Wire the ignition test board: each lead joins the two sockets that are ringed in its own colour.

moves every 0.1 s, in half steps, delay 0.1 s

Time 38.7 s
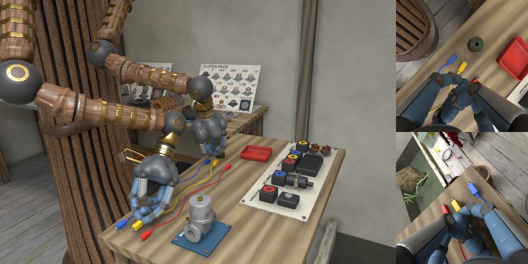C520 R455621429468577444537564567000t500533617i509500674m500492651r488500675e387525436 L508611513513594532549465580000t500468617i509496676m500508651r496500674e409520538

R534428537505508488500 L519436515490490498500e492482484
R544424548509516478500 L527436522482484495500e494482483
R553426558511520472500 L536440531478480495500t500498505
R561428566514522469500 L540444536475478495500
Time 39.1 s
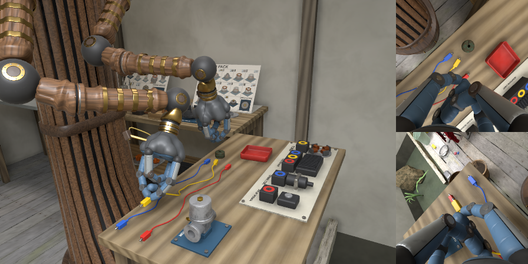C520 R462606437473582449547557567000t500533617i509500674m500492651r488500675e387525435 L512597515512596525542472586000t500467617i509496676m500508651r496500674e406516534

R569434571514522466500 L546450540472476494500
R572442574514522466500 L551458544472476494500
R575448575513524467500 L553464543473478495500e535490476
R575452575514524464500 L555468544473478495500e541490475
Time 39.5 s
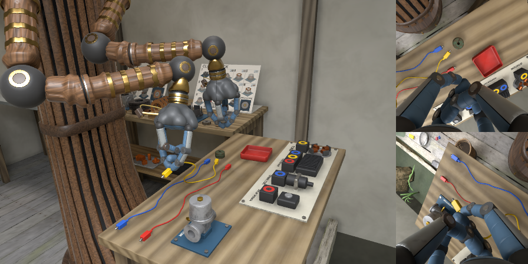C520 R477592452487592462570535562000t500533617i509500674m500492651r488500675e389530443 L522586523514599507525489596000t500467617i509496676m500508651r496500674e409513531

R578458575515522463500 L557472543472476494500t500499504e547494477
R581464574514524462500 L557476543471474492500e552494479
R584470575514524462500 L560482540470474493500
R586474574514524462500 L563486538470474493500t500498505
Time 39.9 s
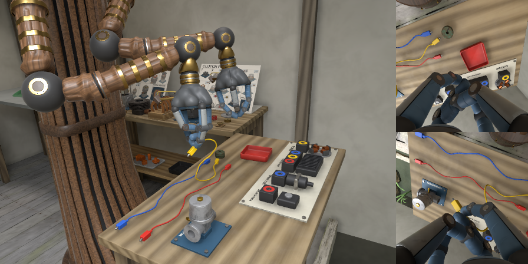C520 R495583468506596474586508550000t500533617i509500674m500492651r488500675e394536455 L535580531518598489506510599000t500468617i509496676m500508651r496500674e419511525

R589480572515524459500 L563492538471474495500
R593488570515524459500 L564494535470474493500
R594494567514524462500 L567498532470474493500e573494490
R594498567514524462500 L568502529471476495500e576492491
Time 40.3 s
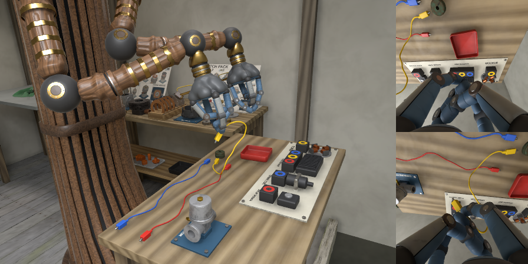C520 R516578484529594482592477532000t500533617i509500674m500492651r488500675e399540466 L550578538526592471488532594000t500467616i509496676m500508651r496500674e433511523

R595506567514522462500 L569508526472476494500e575496498
R598510563513520462500 L571512525474476493500t500498504e572500505
R598514558514520464500 L571516523474478493500e572500509
R597518557515520463500 L572520520474478493500e571498512
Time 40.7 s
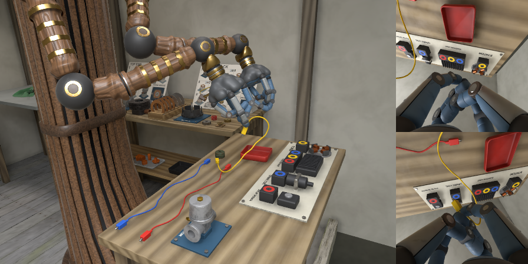C520 R538579498550585484587452512000t500533616i509500674m500492651r488500675e407540473 L566579543536583458473552581000t500467617i509496676m500508651r496500674e450510522

R597524552514520462500 L572526515474476493500t500498505e569498513
R596530544514520464500 L572530509474476493500e566498516
R587534531513518467500 L566534503477480494500e561500519
R577538520511514472500 L561538497482484495500e553502521
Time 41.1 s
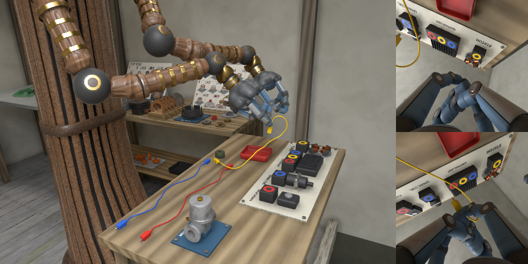C520 R561584509567572483572431493000t500533617i509500674m500492651r488500675e419537477 L583585547548572450463568563000t500467616i509496676m500508651r496500674e465510525

R563538509505508484500 L549538491489490496500e544506521
R549536500 L540536487e535506521
R537532493 L530532485t500498504
R524526490501498497500 L522526485
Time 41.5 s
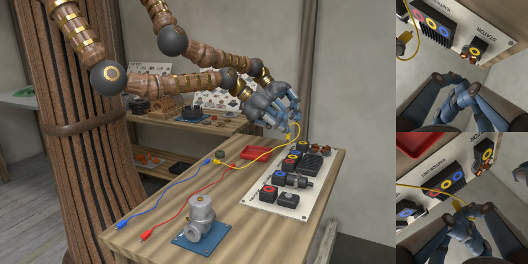C520 R576592512574565480563424484000t500533616i509500674m500492651r488500675e430532481 L596593545553566447460575553000t500467617i509496676m500508651r496500674e475511530

R510514493 L508516489
R501502497 Lt500498505
hold
R497498499
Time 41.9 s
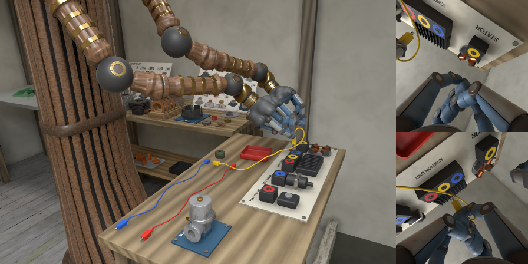C520 R580596510575564481562423484000t500533617i509500674m500492651r488500675e433530481 L600597543553566448460575554000t500467616i509496676m500508651r496500674e477512532

hold
hold
R497498499
L496496497t500499504
